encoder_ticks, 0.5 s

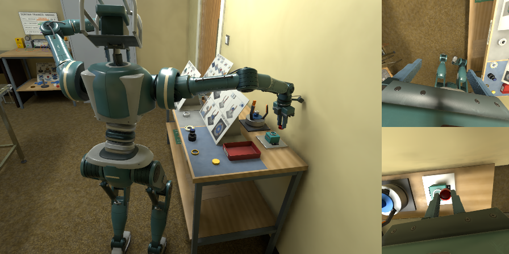R joints 24 107 -56 61 -64 62 -159, 240 -779 134, 8 -16 -98, -90 -44 0, 27. L joints 138 40 -108 104 -52 97 -120, 382 166 373, 0 0 -100, 0 -100 0, 110. Torso joints 378. Base. Camera -840 -420 684, 86 10 -50, 14 -99 3
2326,3260,1408,2746,1314,2756,237,27,3619,2508,825,3230,1456,3147,684,110,378,0,0,2048

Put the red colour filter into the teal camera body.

2307,3207,1469,2742,1256,2754,231,20,3619,2509,825,3230,1456,3147,684,110,378,0,0,2048
